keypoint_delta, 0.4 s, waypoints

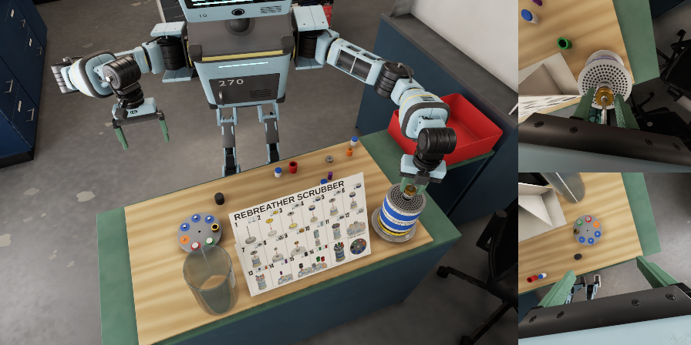R -370 709 701, 5 97 -25, -97 0 -23, 110. L 420 851 602, 0 100 0, 96 1 -27, 37. Base. Camera 1084, -4 78 62, 100 5 0

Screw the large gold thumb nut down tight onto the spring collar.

R499500500501499501501500499 L500500500473501482526500519 B500500500
